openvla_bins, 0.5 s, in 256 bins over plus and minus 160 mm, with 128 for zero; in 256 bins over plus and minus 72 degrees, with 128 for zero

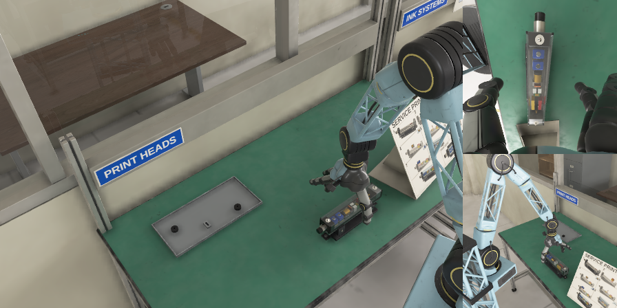R 369 154 1513, 6 72 70, -59 -54 60, 144, tips 0 -86 176, 30 124 157, 0 82 178, -30 124 157. Base. Camera 1279, -8 -73 -68

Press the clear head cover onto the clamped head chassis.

52 130 130 134 122 130 186 128 137 128 128 128 128 128 114 128 128 128 128 128 128 128
